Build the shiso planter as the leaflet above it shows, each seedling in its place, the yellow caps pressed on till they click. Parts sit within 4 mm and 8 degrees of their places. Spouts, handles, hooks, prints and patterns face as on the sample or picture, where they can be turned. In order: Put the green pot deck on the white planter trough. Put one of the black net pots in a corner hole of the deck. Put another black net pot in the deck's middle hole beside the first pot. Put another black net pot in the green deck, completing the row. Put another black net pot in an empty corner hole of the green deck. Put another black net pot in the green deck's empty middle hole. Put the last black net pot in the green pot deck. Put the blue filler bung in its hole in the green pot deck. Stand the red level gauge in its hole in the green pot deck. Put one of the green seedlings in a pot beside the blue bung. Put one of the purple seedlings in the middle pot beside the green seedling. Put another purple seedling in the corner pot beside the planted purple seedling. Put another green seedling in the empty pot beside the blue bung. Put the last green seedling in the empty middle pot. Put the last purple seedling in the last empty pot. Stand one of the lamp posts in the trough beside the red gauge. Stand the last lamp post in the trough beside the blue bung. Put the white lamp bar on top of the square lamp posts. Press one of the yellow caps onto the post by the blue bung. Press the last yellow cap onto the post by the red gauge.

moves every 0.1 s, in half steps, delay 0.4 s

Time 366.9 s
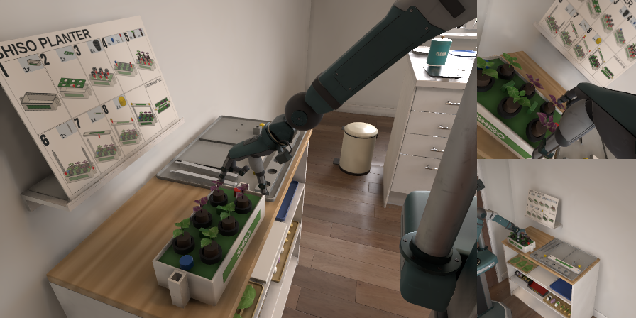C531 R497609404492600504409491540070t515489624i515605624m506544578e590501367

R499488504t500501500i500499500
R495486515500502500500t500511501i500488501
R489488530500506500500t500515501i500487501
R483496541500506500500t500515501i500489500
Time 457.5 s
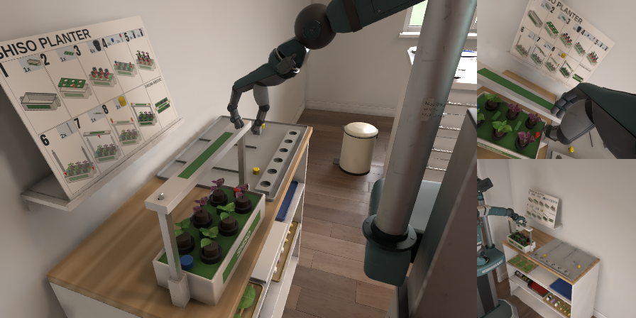C531 R502571407488599488418497558026t516527624i521567625m504569625e609492367

R586512575501528498500i500502501
R585516577501530498500
R585520577500530500500
R583526578501530498500
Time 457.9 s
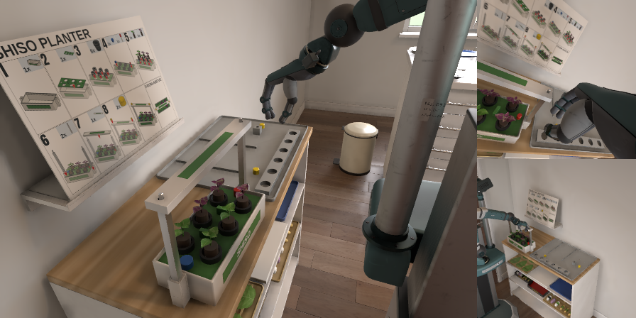C531 R520573422486599490431498572024t515528624i521567625m504568625e618492363

R578534579501528498500
R574542579501528498500
R568550579500526500500
R561558579500524500500
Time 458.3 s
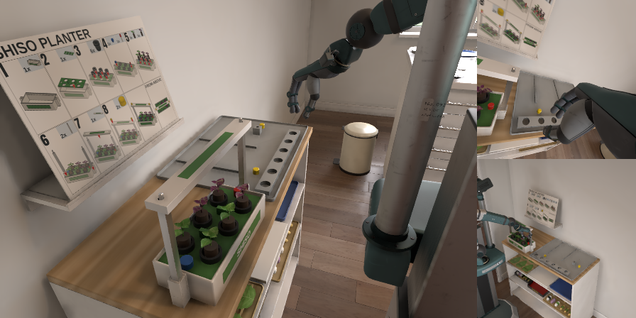C531 R537576438484599493448498586027t515526624i521568626m504568626e619492360

R552568576501520498500
R540578572501516498500
R530586566500514500500
R522588563500512500500
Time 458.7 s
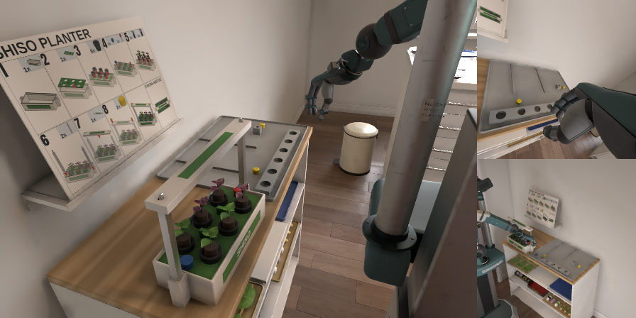C531 R550586454483598495466499594027t515526624i521568626m504568626e614492364

R517586559500508500500
R514582551500508500500
R513572543
R511562534502504501500
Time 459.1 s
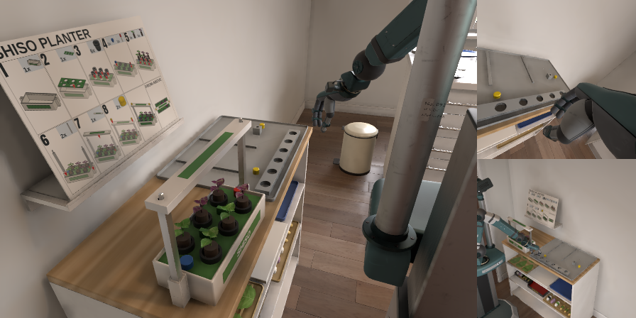C531 R557603468483598496477500597027t515526624i521568626m504568626e606493381

R508550526502504501500
R506538519
R503526510
R503514503
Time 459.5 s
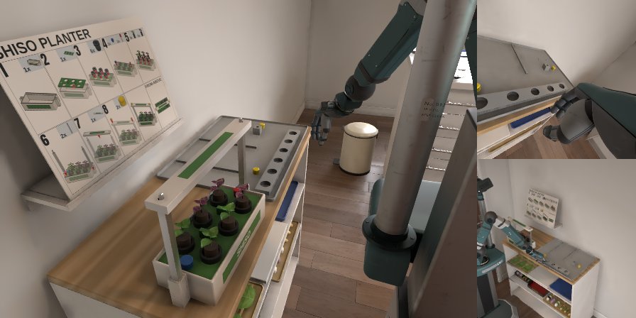C531 R559619479483599497482500598027t515526624i521568626m504568626e599500399

R502506501
hold
hold
hold
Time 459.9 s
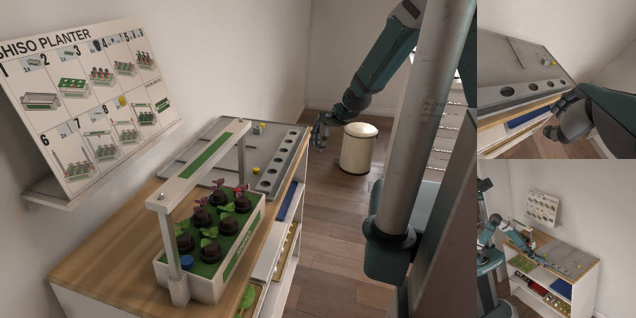C531 R560627482483599498484500599027t515526624i521568626m504568626e596505407

B501500504
B505500515
B511500530
R499502502 B516501544
R497502501 B520501556
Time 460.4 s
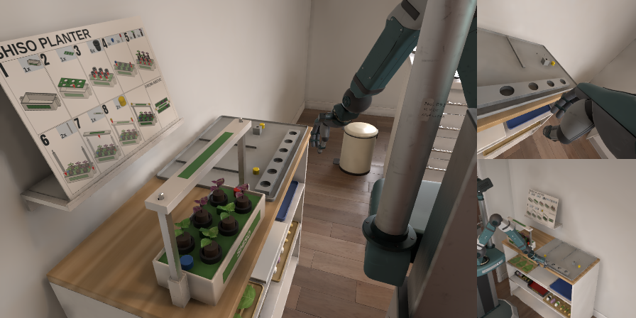C531 R560627482483599498484499599027t515526624i521568626m504568626e596505407

B523501564
B525502570
R500500500 B525502573
B524502569
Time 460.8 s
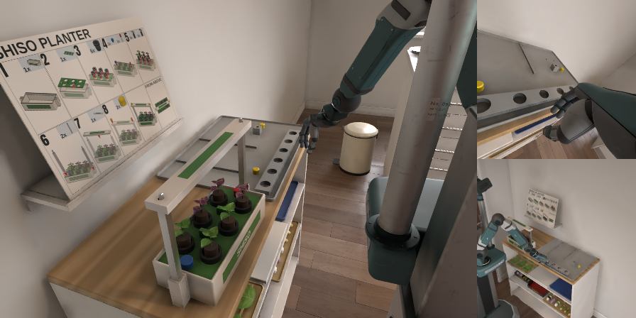C531 R548627481483598496474499596027t515526624i521568626m504568626e593505410

B523501563
B520501554
R502500501 B516501544
B510501531
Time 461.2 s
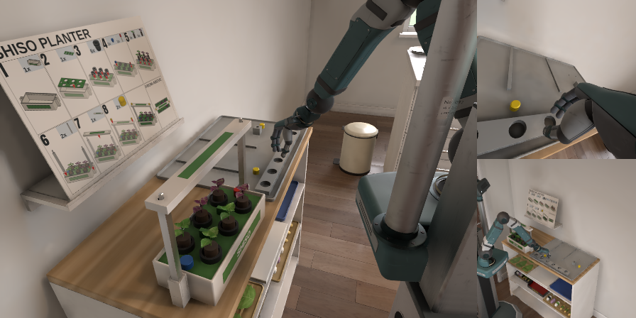C531 R522627475485598492451500587027t515526624i521568626m504568626e582505417

B505500514
R502498501
hold
hold
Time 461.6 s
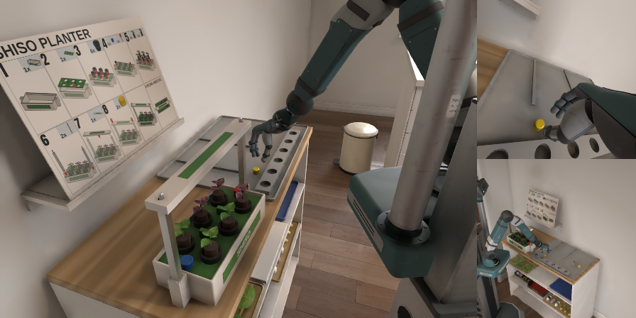C531 R508627469486598490440500580027t515526624i521568626m504568626e576505420

R500500500
hold
hold
hold
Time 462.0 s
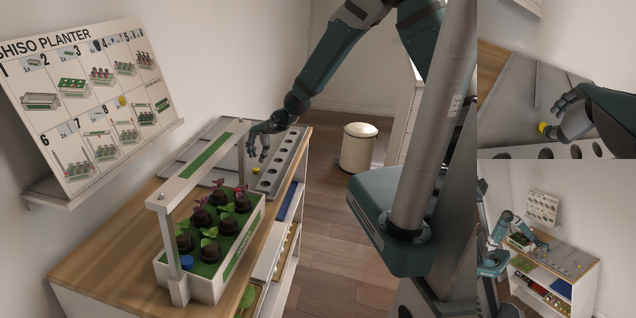C531 R508627469486599490440499580027t515526624i521568626m504568626e575505420

R499506497
R495514496
R495520496500498500500
R497522497
R498518499
R498510499
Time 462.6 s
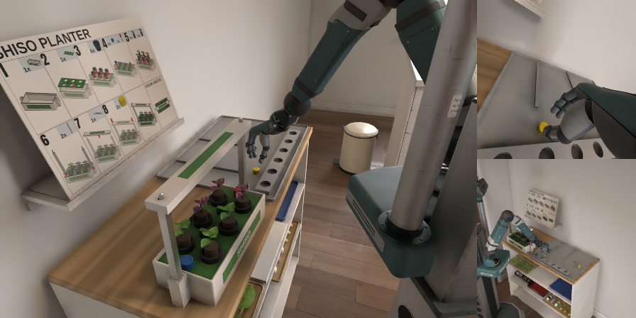C531 R508628469486598490440499580027t515526624i521568626m504568626e575505420

R500504500
R500502500
hold
R500500500
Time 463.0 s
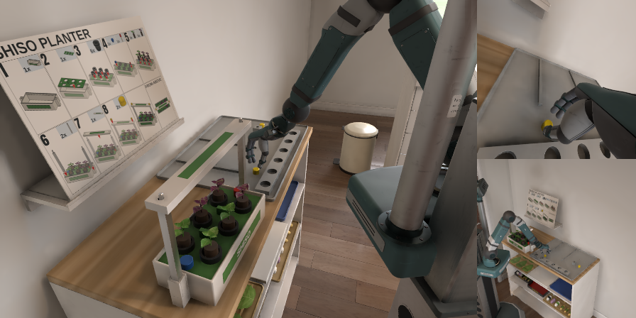C531 R507632468486599490439499579027t515526624i521568626m504568626e572507422

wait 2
R500508500
R502516501
R502524501
R500526500t500502500i500498500m500499500
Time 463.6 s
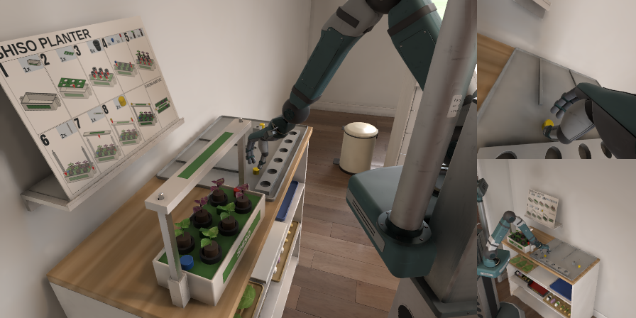C531 R507633468486598490439499579027t515526624i521568626m504568626e572508422

R500520500m500498500
R500514500t500501500
hold
hold
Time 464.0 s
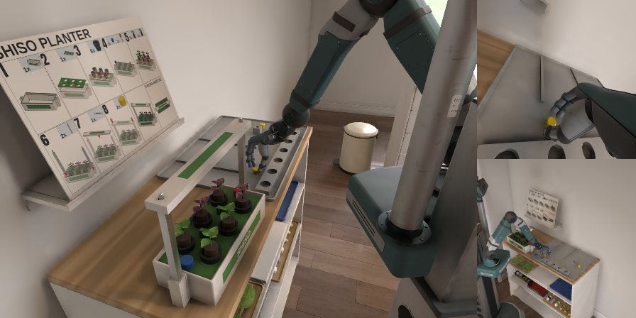C531 R507637468486598490439499579027t515526624i521568626m504568626e569510425

Rt500505500i500494500m500494500
hold
Ri500494500m500494500
Rt499500500i500493500m500499500
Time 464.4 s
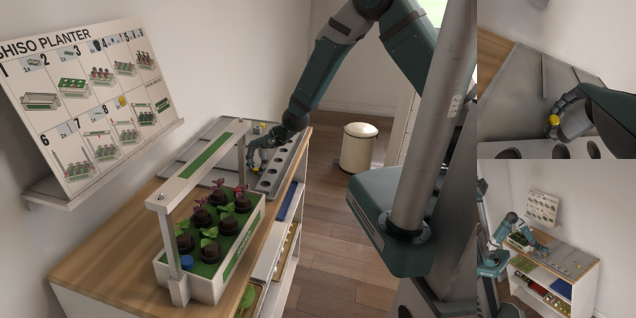C531 R507639468486598490439499579024t515527624i521566626m504566626e568511425

Rt500507498i500495498m500497498
Rt501514496i499492497m500496498
Rt502518494i499492496m500495497
Rm500495498
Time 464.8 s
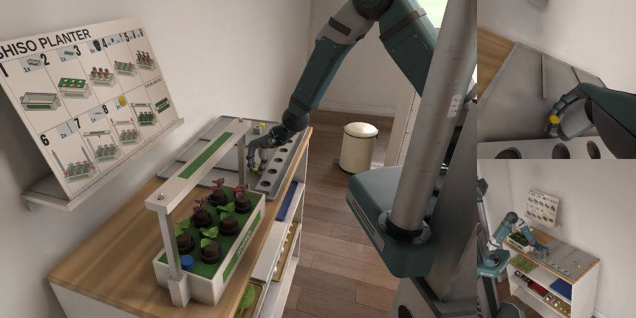C531 R507639468486598490439499579016t516530625i521561626m504561626e568511425

Ri500490496m500494498
hold
Ri499489496
R500498500
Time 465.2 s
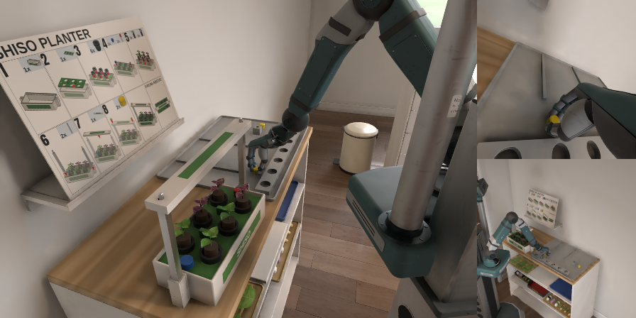C531 R507639468486598490439499579013t515532624i521560625m504561625e568511425

R500490500
R500476500
R501454498
R499432497
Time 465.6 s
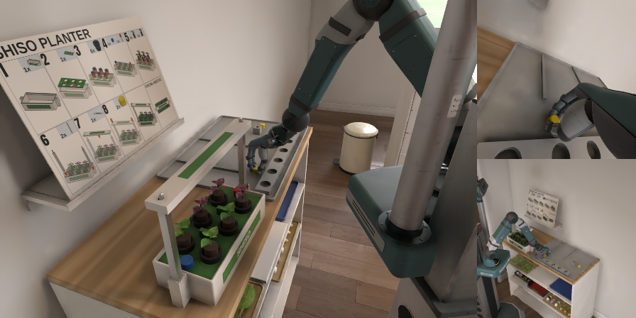C531 R507639468486598490439499579012t515533624i521560625m503561626e568511425

R498412495500498500500
R494398492
R492394487498496499500
R488394481498494499500
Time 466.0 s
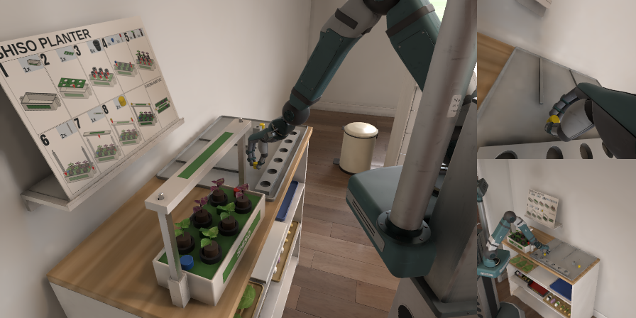C531 R507630468486598490439499579013t515532624i521560625m503561625e574506421

R481396474500492500500
R475400468500490500500
R468404459500488500500t501516495m501493497
R461412448498486499500
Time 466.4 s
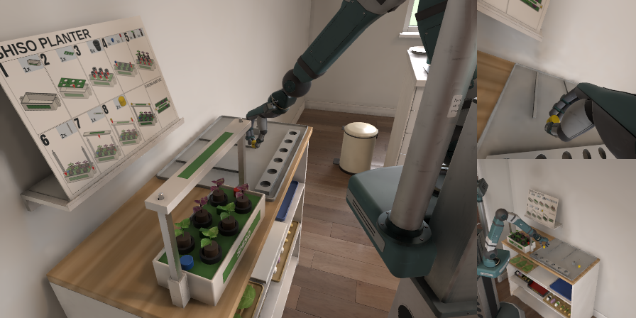C531 R506610466486599490437500578013t515532624i521560625m503561625e583499413

R454424437498484499500t501517495i499488496
R447436428500482500500
R441454420500480500500
R437468414500478500500
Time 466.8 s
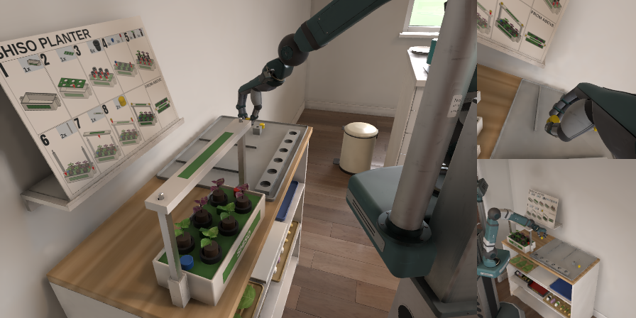C531 R500588458487599489431499573013t515532624i521560625m504561625e592494403

R435476409500478500500
R438480404499478502500
R444482402499478502500
R449484399500478500500
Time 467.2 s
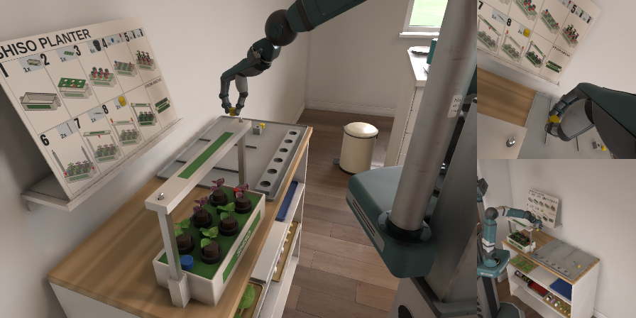C531 R490576443489599487422500562013t515532624i520559625m504561625e595493399

R451482398500478500500
R456482395500478500500
R461482393500478500500
R468482391499478502500
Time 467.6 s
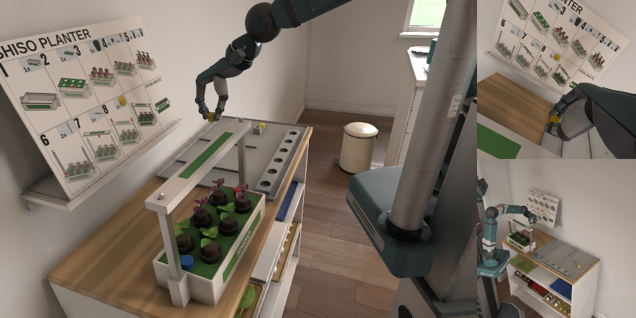C531 R478571423492599485412500548013t515532624i520559625m504561625e591494397

R475482389497480501500
R480480389498480499500
R484480388500478500500
R488484390500478500500
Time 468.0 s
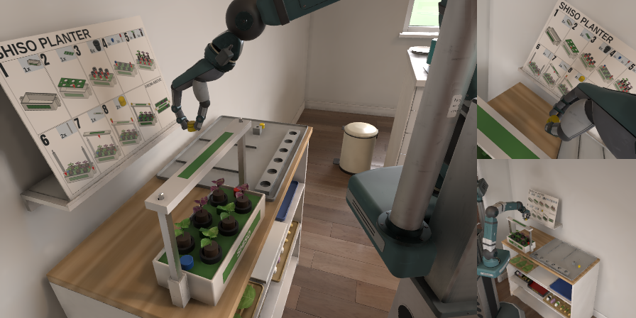C531 R469568401495599484405500532013t515532624i520559625m504561625e586495394

R491488393500480500500
R493492400497482501500
R493498413497486501500
R494506426498488499500
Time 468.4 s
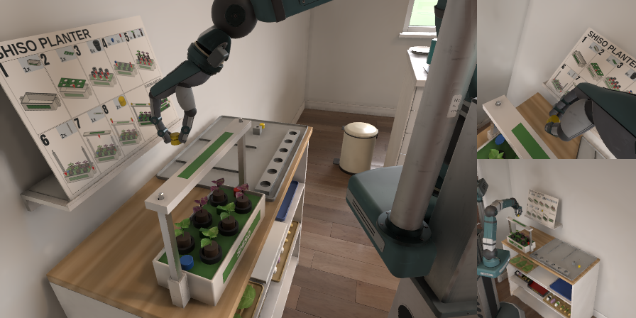C531 R466563378497599484401500517013t515532624i520559625m504561625e584496390

R496514446500490500500
R499522461500492500500
R499520478
R501514492
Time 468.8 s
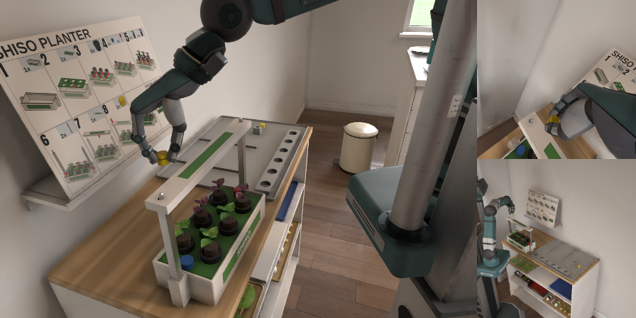C531 R464563356500599483400500503013t515532624i520559625m504561625e579498385

hold
R502502501499500502500
hold
R500500500
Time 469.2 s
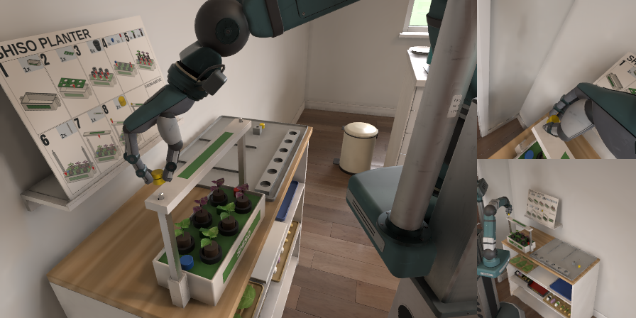C531 R464567351500599483400500500013t515532624i520559625m504561625e577499383

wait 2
R500506500
R500512500
R500516500
R503516499
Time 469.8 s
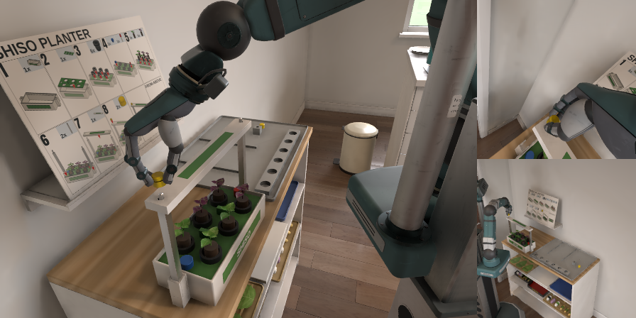C531 R464567351500599483400500500013t515532624i520559625m504561625e578498383

R503518499
R500516500
R500512500
R502510501
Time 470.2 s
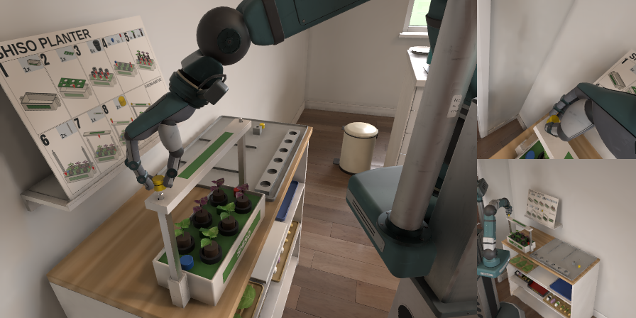C531 R464570351500599483400500500013t515532624i520559625m504561625e577499383

R500510500
R500510500
hold
hold
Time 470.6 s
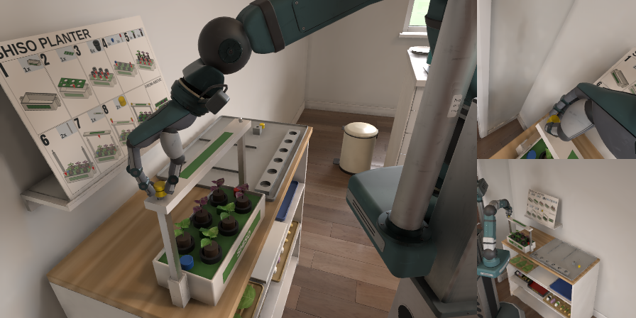C531 R464572351499598483400499500012t515532624i520559625m504560625e577499383

R500504500
R500498500
R498496499
R496494499
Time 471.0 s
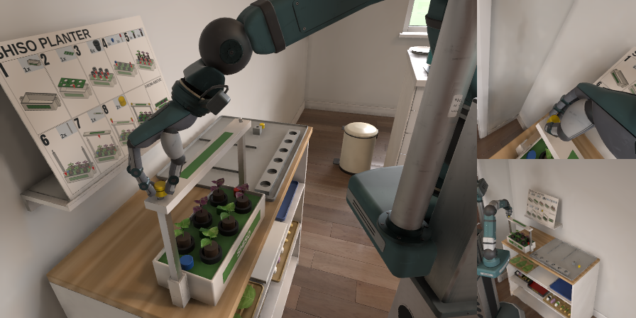C531 R464572351499598483400499500012t515532624i520559625m504560625e577499383

hold
R500500500
R502504501
R500508500
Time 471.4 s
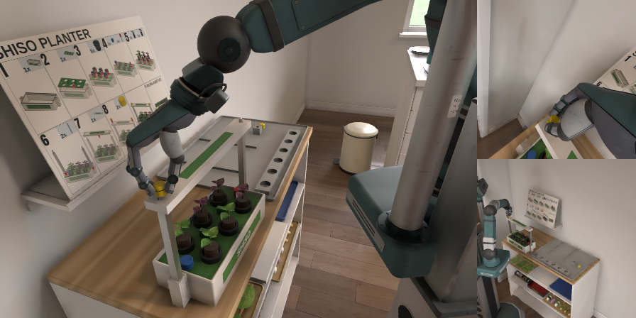C531 R464571351500599483400500500013t515532624i520559625m504560625e576499383

R500508500
R500506500
R502506501
R502506501
